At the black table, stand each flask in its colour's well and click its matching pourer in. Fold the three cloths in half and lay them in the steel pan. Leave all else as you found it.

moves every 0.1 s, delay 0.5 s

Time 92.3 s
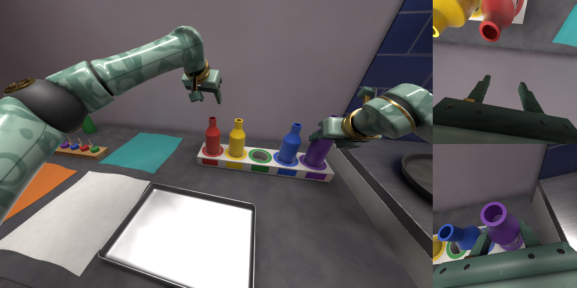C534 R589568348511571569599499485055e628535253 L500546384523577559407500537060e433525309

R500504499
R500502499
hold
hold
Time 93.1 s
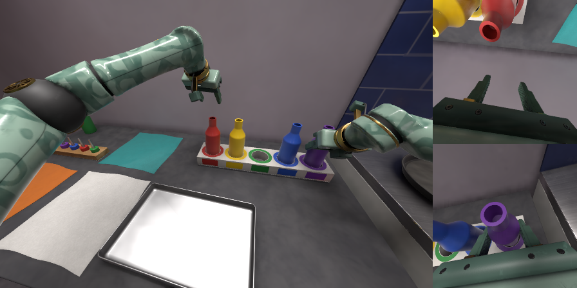C534 R589576348511571569599499485055e628538253 L500546384523577559407500537060e433525309

hold
hold
R499497497
R498494494
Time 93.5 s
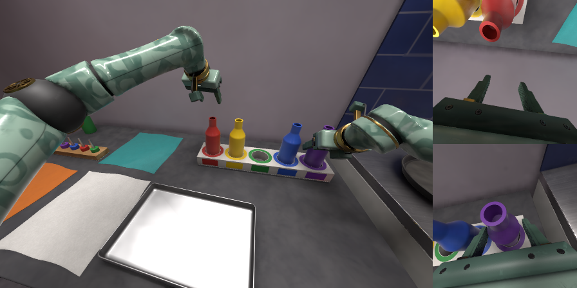C534 R589576348511571569599499485073e628539253 L500546384523577559407500537060e433525309

R498491489
R497488484
R496484479
R493482476499499500497
R488484474497499500500
R482487472495498501500
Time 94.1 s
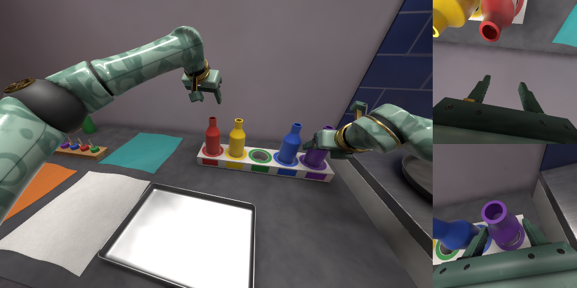C534 R589576347511571569599499485073e628538253 L500546384523577559407500537060e433525309

R476491471492497501495
R471495471490496501490e493482505
R465497472488496501500e490482511
R462499473487495501495
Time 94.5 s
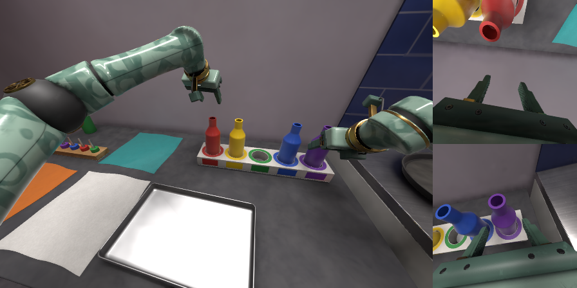C534 R587569339511571569599499485073e631535248 L500546384523577559407500537060e433525309

R460501477487495501500
R459501483487495501497
R458502490488494501500
R459504496490494501500
